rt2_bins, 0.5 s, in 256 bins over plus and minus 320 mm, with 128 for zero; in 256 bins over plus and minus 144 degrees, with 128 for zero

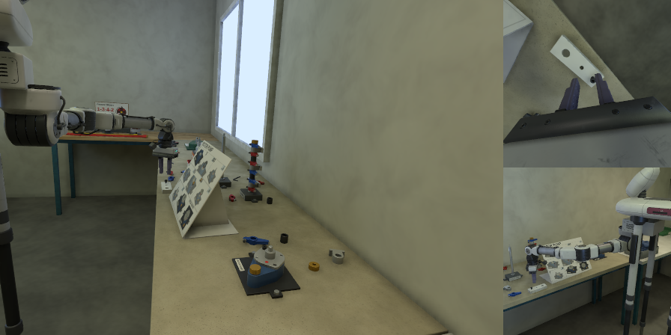R 704 440 86, -1 -1 -100, -72 69 0, 30. Base. Camera 329 -983 456, 51 83 -22, 86 -50 7

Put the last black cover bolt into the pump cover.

0 131 135 123 128 128 129 186 128 128 128
